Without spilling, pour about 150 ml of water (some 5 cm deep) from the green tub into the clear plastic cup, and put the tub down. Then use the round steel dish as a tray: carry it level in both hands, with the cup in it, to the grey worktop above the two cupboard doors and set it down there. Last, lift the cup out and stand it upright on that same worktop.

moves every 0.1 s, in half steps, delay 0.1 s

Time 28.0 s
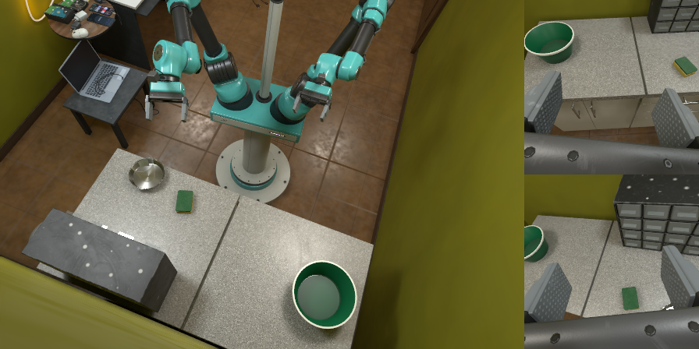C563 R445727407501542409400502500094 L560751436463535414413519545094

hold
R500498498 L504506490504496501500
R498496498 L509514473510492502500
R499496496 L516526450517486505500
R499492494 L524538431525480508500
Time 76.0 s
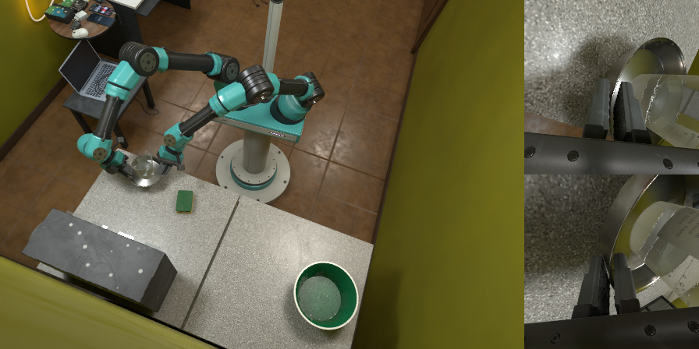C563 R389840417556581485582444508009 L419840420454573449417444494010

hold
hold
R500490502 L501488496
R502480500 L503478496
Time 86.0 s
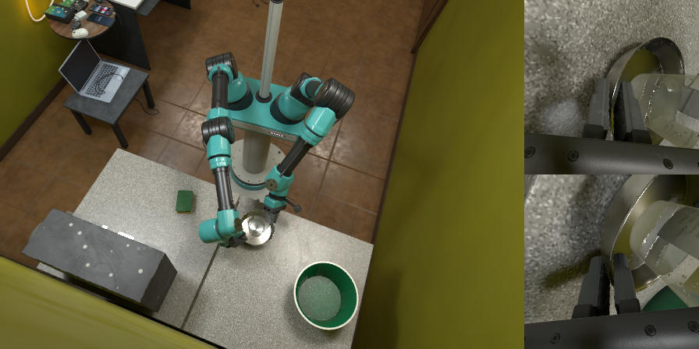C563 R509846353557581513569444546009 L535846370483573433430444456010

hold
hold
hold
hold
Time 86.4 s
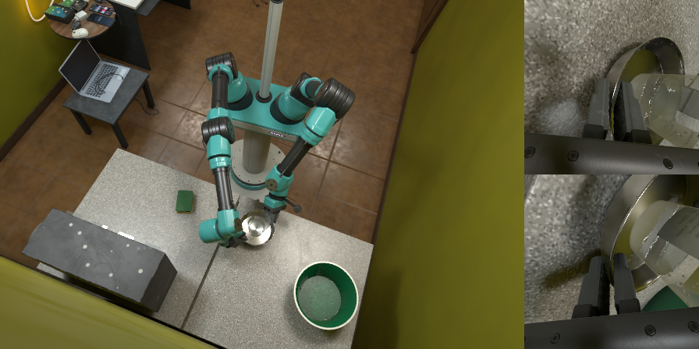C563 R509846353557581513569444546009 L535846370483573433430444456010

hold
hold
hold
hold
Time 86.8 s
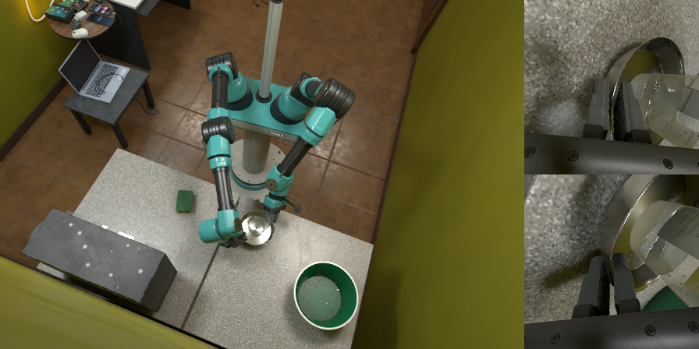C563 R509846353557581513569444546009 L535846370483573433430444456010

hold
hold
hold
hold
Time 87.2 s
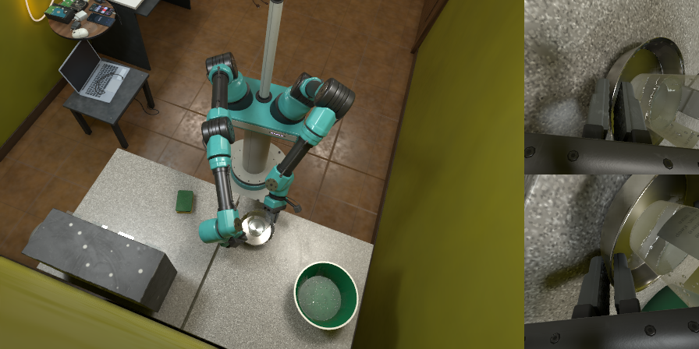C563 R509846353557581513569444546009 L535846370483573433430444456010

hold
hold
hold
hold
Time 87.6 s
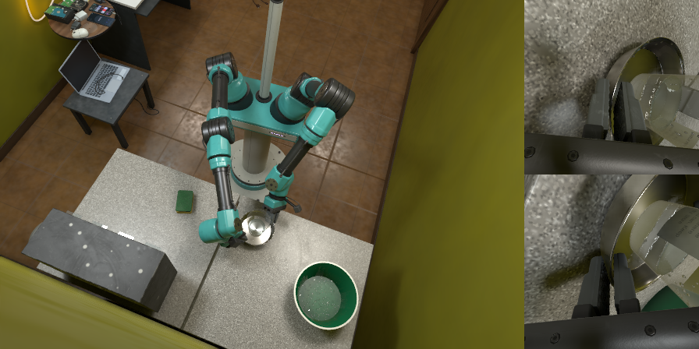C563 R509846353557581513569444546009 L535846370483573433430444456010

hold
hold
hold
hold
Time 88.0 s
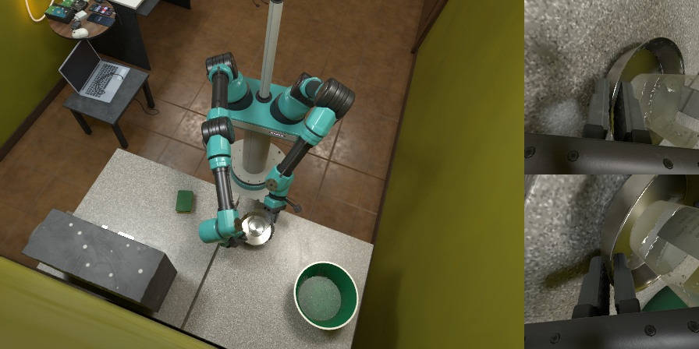C563 R509846353557581513569444546009 L535846370483573433430444456010

hold
hold
hold
hold
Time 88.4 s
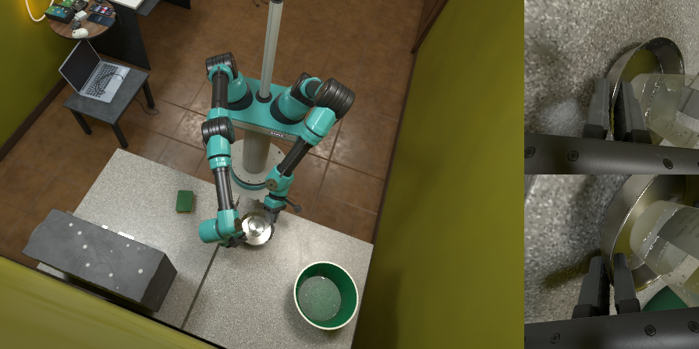C563 R509846353557581513569444546009 L535846370483573433430444456010

hold
hold
hold
hold
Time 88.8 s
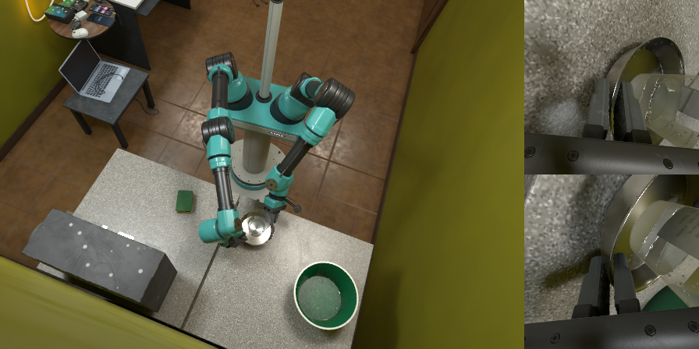C563 R509846353557581513569444546009 L535846370483573433430444456010

R500500500500500500500 L500500500500500500500
hold
hold
hold
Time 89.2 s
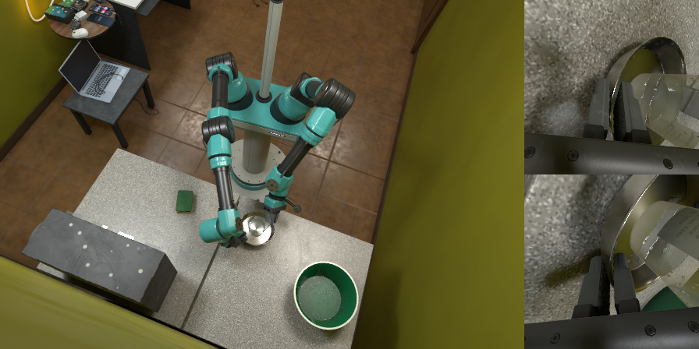C563 R510846353556582512569445547009 L535846370484573434429445456009

R500500500500500500500 L500500500500500500500
hold
hold
hold
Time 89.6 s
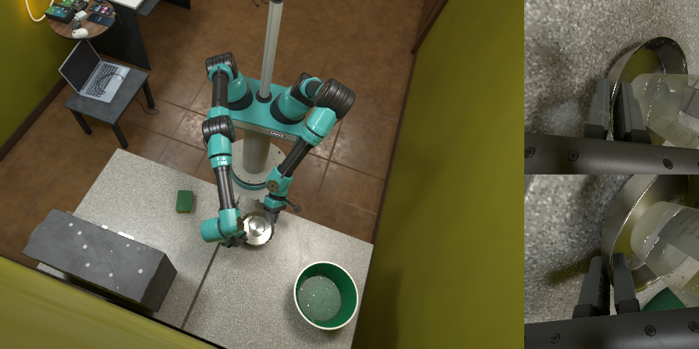C563 R510846353555582512570446548009 L536847370485574434428446456009

hold
R498500500502502498525 L498500500500500502525
hold
R500500500503500496500
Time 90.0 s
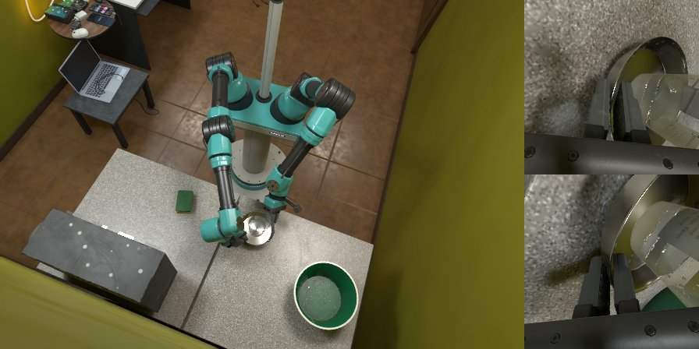C563 R510846353555582512570446547017 L536847370484574434429446456020

hold
L498500500
hold
R494494499503502496500 L501492506499496504500
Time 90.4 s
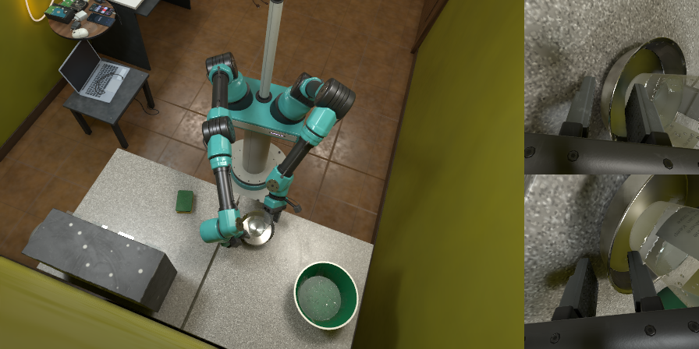C563 R510846353556582513569445547034 L535847370484573434429445456034

R482486497505504495500 L503478519497494506500
R470472495 L506460537496498499500
R466458494 L511444555496502489500
R454448496 L507450558490504476505
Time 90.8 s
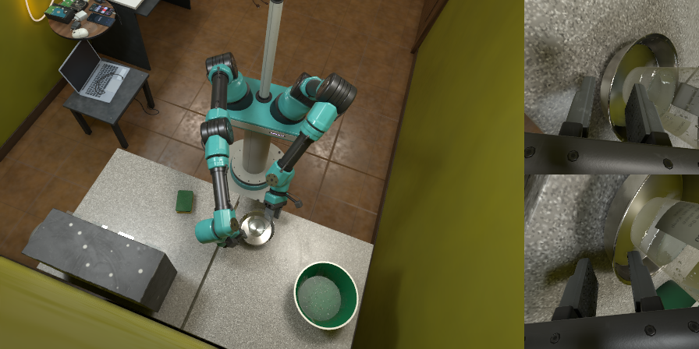C563 R505842352558580513568442545034 L536840376485572432430444456034

R435446503502498500500 L499472544483508459500
R419452513504498501500 L486488524476510447522
R415460520 L478492511470510446500
R411468526502500500508 L467490503466512448528
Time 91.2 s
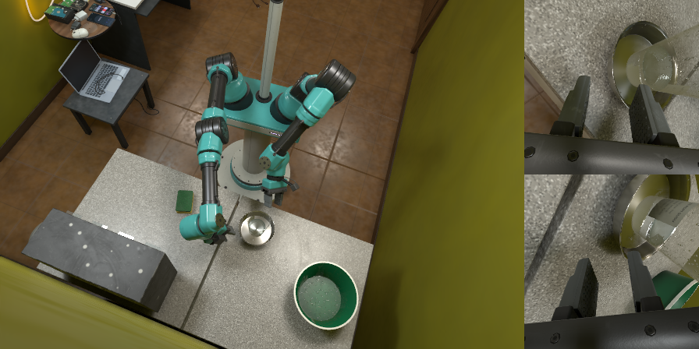C563 R490831353558580515568442545034 L535834384502563422413464468052

R412474528 L460484497464514451500
R416478527500500500519 L450482496461514457529
R431482525498500500500 L446482493462514463500
R444488519498500500520 L451484490466512470500
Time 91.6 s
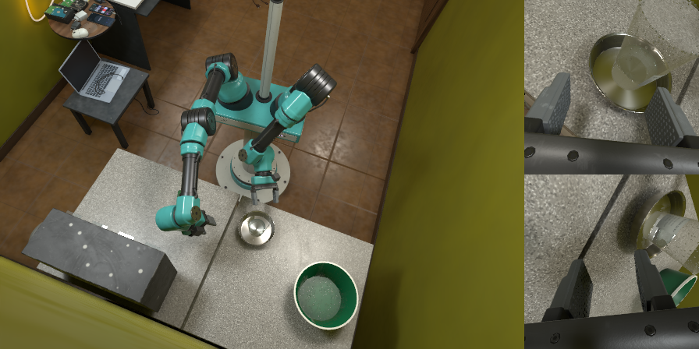C563 R470825360558580515568442545055 L524830383511533406401493486092

R464492512498502500500 L466490484477508482500
R478498509 L478496484487504492500
L493500493494502497500
hold
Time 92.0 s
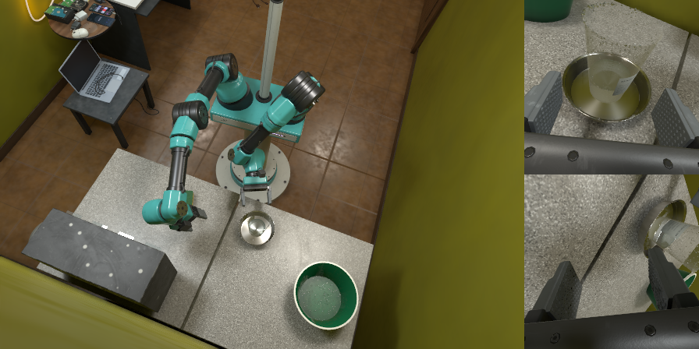C563 R464824362559580514568442545070 L519829380509521403400500490094

R500500500
L500500500
hold
hold
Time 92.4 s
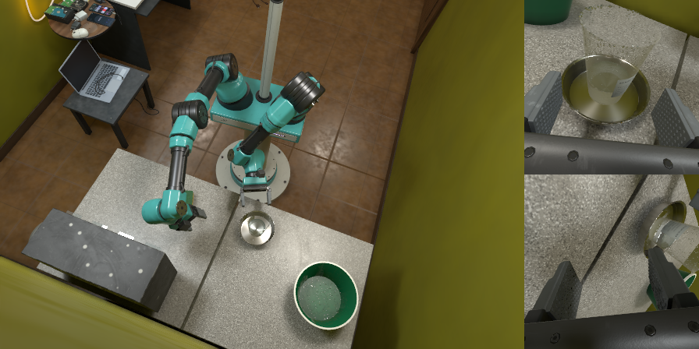C563 R464824362559580514568442545070 L519829380509521403400500491094

hold
hold
hold
hold
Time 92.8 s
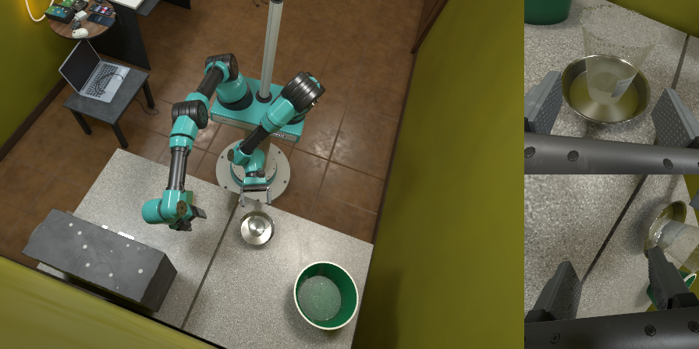C563 R464824362559580514568442545070 L519829380509521403400500491094

hold
hold
hold
hold
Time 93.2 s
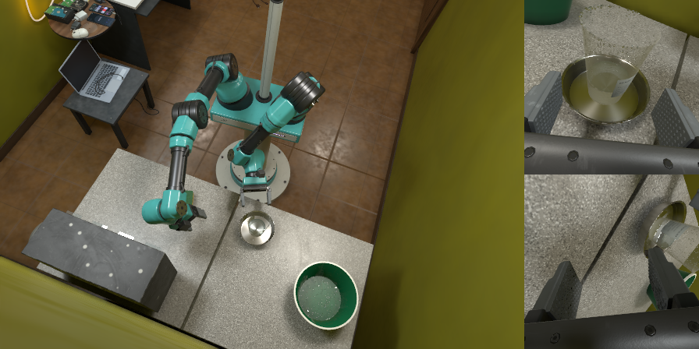C563 R464824362559580514568442545070 L519829380509521403400500491094

hold
hold
L501506482
L502512462
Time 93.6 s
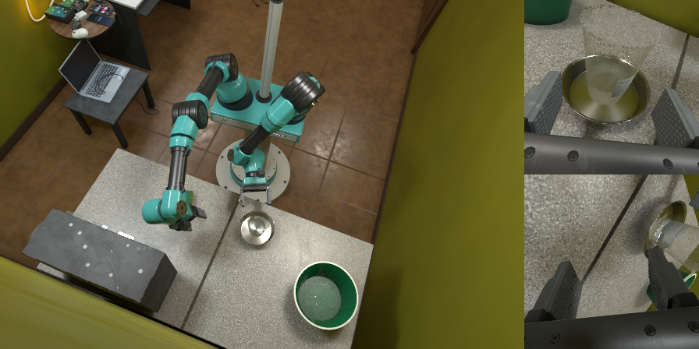C563 R464824362559580514568442545070 L519829380509521403400500491094

L504514452
L505512448
L505512446
L504512450
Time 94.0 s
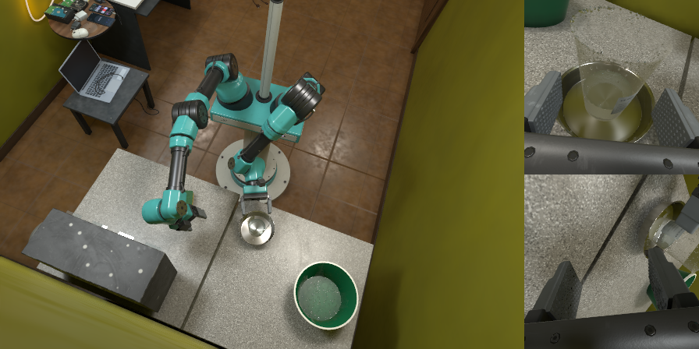C563 R464824362559580514568442545070 L520832367509521403400500490094

L503510456
L504508466
L501504482
hold
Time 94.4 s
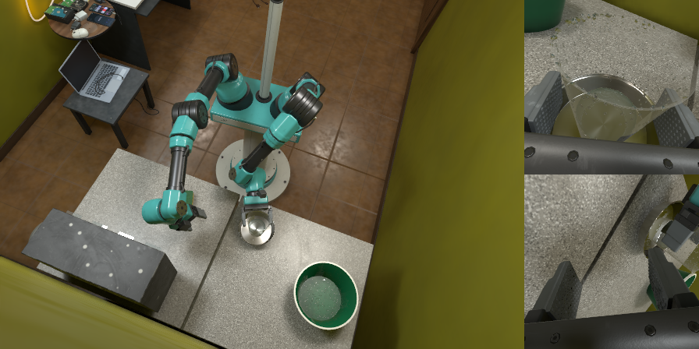C563 R464824362559580514568442545070 L521834360509521403400500491094

hold
L500500500500500500497
L500500500500500500496
hold
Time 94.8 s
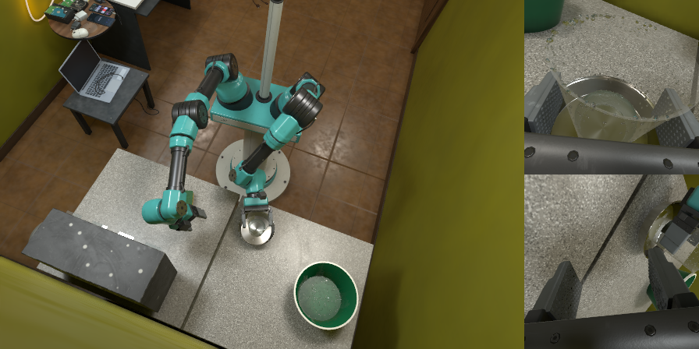C563 R464824362559580514568442545070 L521834360509521403400500491090

L500500500500500500497
hold
L500500500500500500497
hold
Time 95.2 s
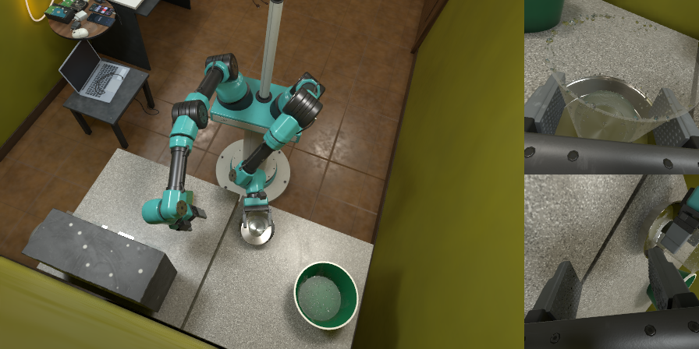C563 R464824362559580514568442545070 L521834360509521403400500491084

L500500500500500500497
hold
hold
L500500500500500500497
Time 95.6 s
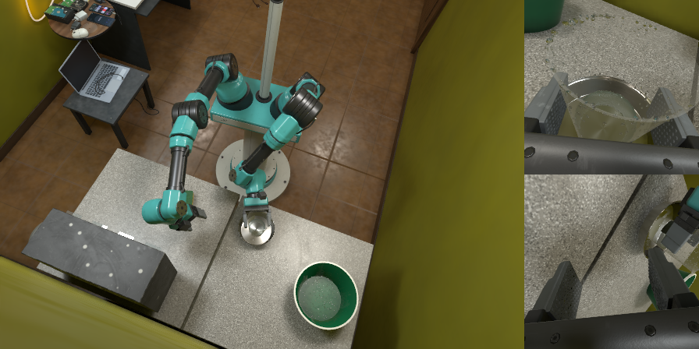C563 R464824362559580514568442545070 L521834360509521403400500491082

L500494500
L500486500
L500474502
L500468500
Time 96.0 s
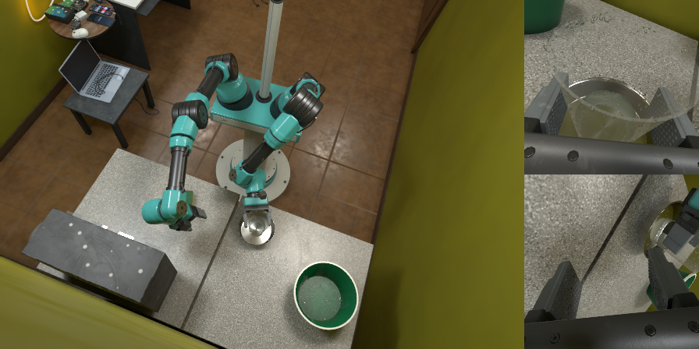C563 R464824362559580514568442545070 L521832360509521403400500491081

L500464500
L500466500
L502470500
L502482500
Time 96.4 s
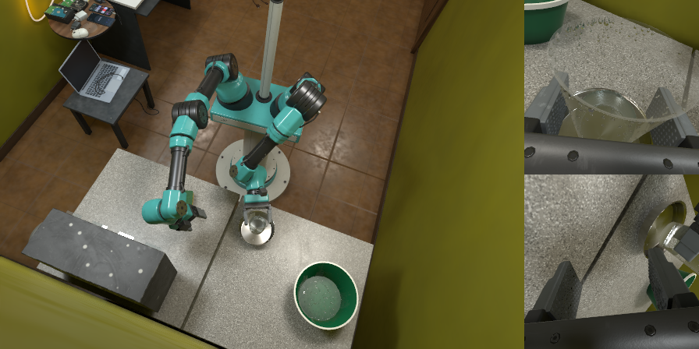C563 R464824362559580514568442545070 L521824360509521403400500491081

L500492500
hold
hold
hold
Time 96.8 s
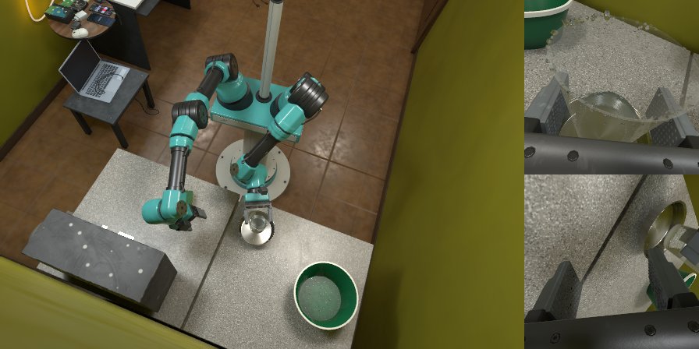C563 R464824362559580514568442545070 L521823360509521403400500491081

hold
hold
hold
L502496500
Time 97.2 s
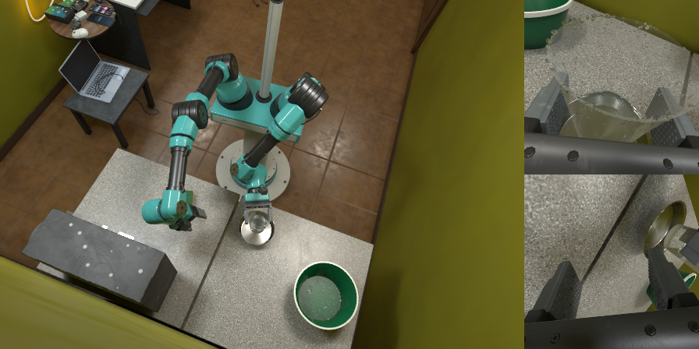C563 R464824362559580514568442545070 L521823360509521403400500491081

L506494499
L517494495
L530494491
L547496484
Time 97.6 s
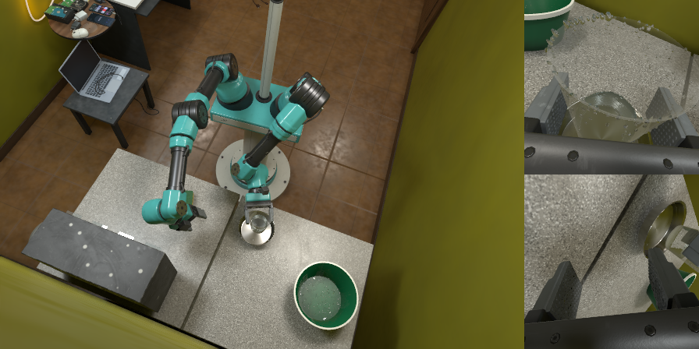C563 R464824362559580514568442545070 L525822359509521403400500491081

L562498478
L577500474
L585500474
L585500474
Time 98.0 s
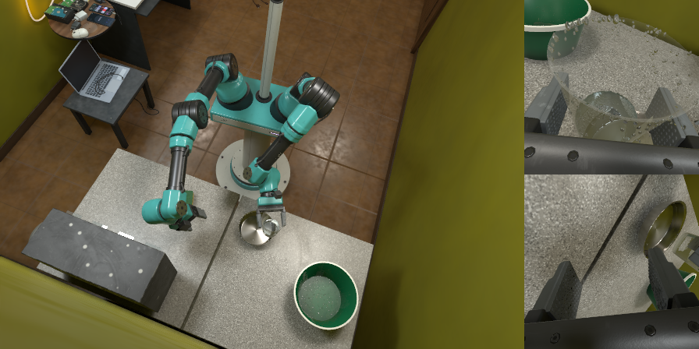C563 R464824362559580514568442545070 L541822353509521403400500491081

L588498472
L582500473
L571502477
L551512484
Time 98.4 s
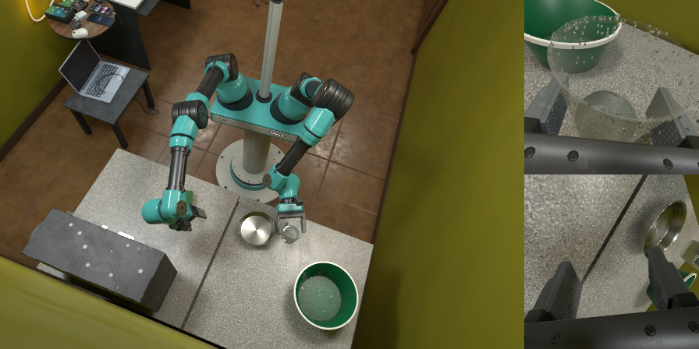C563 R464824362559580514568442545070 L559822348509521403400500491081

L536520490
L519530493
L511536498
L502538500
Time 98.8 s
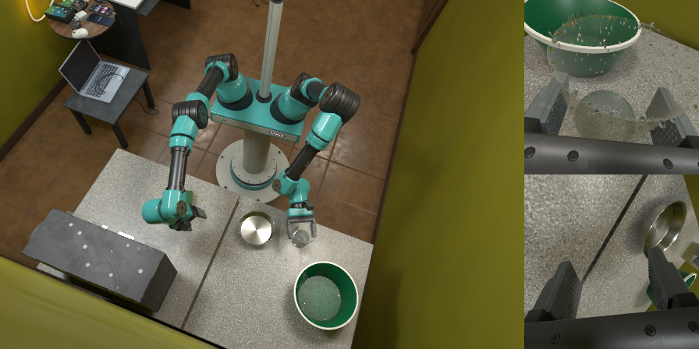C563 R464824362559580514568442545070 L564827346509521403400500491081

L500538500
L500534500
L500532500
L500524500
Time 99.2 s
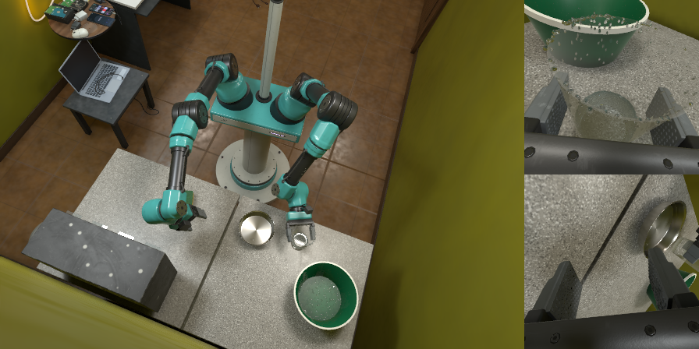C563 R464824362559580514568442545070 L564836346509521403400500491081

L500514500
hold
hold
hold
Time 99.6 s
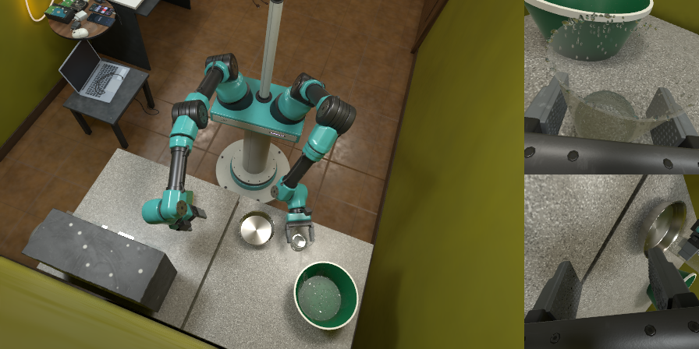C563 R464824362559580514568442545070 L564838346509521403400500490081

hold
hold
hold
L500500500
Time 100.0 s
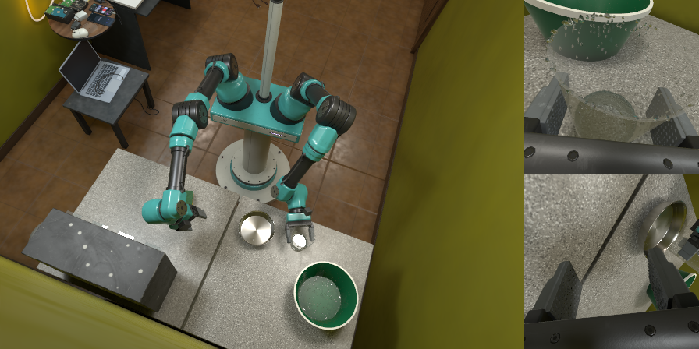C563 R464824362559580514568442545070 L564838346509521403400500490081

hold
hold
hold
L500500500500500500513
